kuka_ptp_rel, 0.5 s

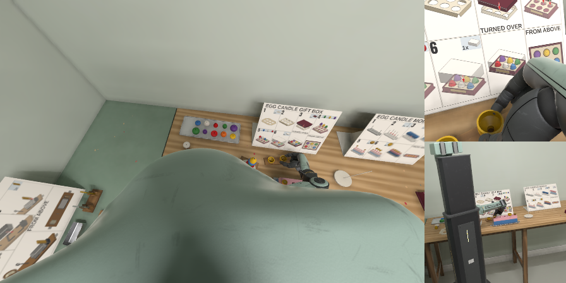R joints 91 17 74 48 -77 -28, 264 -517 852, 48 32 -81, 55 -83 0, 20, tips 19 28 149, 20 81 150, 8 53 79, -13 49 71. Torso joints 725. Base. Camera 90 -15 1684, 43 -10 -90, -23 -97 0

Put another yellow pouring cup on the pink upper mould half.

PTP_REL {A1 0.01, A2 -0.13, A3 1.95, A4 -0.29, A5 -1.23, A6 1.37}
GRIP(5.2)
SET_middle({middle_x 0.0, middle_y 1.0, middle_z -1.9})
SET_ring({ring_x 0.0, ring_y 1.5, ring_z -3.0})
